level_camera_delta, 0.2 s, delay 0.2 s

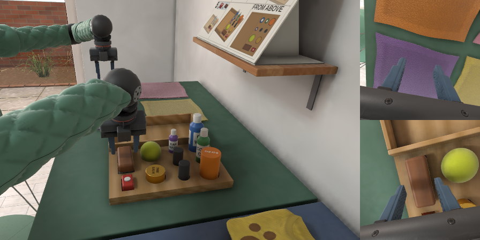R -139 383 591, -8 95 30, 97 0 24, 50. L -315 324 1076, 0 100 1, 97 0 24, 48. Base. Camera 460, 2 44 90, 100 -4 0

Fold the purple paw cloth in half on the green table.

R474475551490502498503 L504529486500502500508 B500500500
